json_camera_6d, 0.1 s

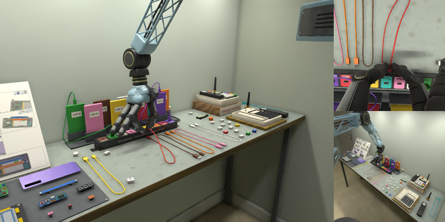R -86 69 988, 11 98 15, -77 18 -61, 1, tips 0 -11 176, 30 127 155, 0 13 178, -30 128 153. Base. Camera 1231, 0 -96 -29
{"arm": {"position": [-0.086, 0.069, 0.988], "rotation": [0.626, 0.050, -0.778, -0.772, 0.180, -0.609], "gripper": 0.001, "thumb": [0.000, -0.011, 0.176], "index": [0.030, 0.127, 0.155], "middle": [0.000, 0.013, 0.178], "ring": [-0.030, 0.128, 0.153]}, "base": [0.000, 0.000, 0.000]}

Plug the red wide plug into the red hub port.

{"arm": {"position": [-0.091, 0.064, 0.994], "rotation": [0.633, 0.197, -0.749, -0.774, 0.178, -0.607], "gripper": 0.000, "thumb": [0.000, -0.006, 0.173], "index": [0.030, 0.127, 0.155], "middle": [0.000, 0.005, 0.175], "ring": [-0.030, 0.129, 0.153]}, "base": [0.000, 0.000, 0.000]}
